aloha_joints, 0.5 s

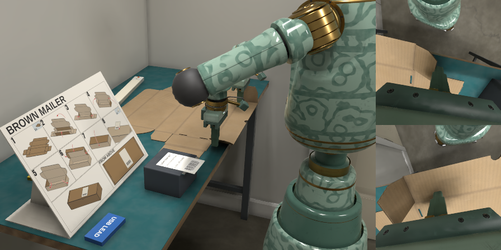R joints 45 48 -68 105 83 -97 76, 399 -244 15, 1 0 -100, -12 99 0, 0. L joints 67 37 -100 116 85 -93 119, 339 133 34, 0 1 -100, -12 99 1, 0. Torso joints 354. Base. Camera -146 1273 688, 41 -80 -43, -89 -46 1
[1.176, 0.638, -1.737, 2.017, 1.481, -1.625, 2.083, 0.00, 0.792, 0.843, -1.193, 1.840, 1.449, -1.690, 1.328, 0.00, 0.354, 0.000, 0.000, 0.000]

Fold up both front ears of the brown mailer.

[1.257, 0.491, -1.725, 1.991, 1.606, -1.709, 2.207, 0.00, 0.781, 0.836, -1.193, 1.825, 1.431, -1.668, 1.313, 0.00, 0.353, 0.000, 0.000, 0.000]
